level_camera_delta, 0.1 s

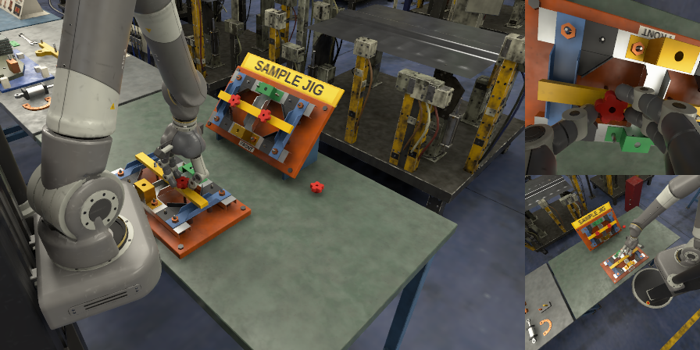R -209 696 914, -12 99 8, -80 -14 58, 33, tips 0 -31 176, 30 12 179, 0 26 179, -30 124 157. Base. Camera 812, 1 60 80, 100 -1 0

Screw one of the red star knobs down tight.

R503500498500548500482t500517494i500487493m500485495r500495504 B500500500
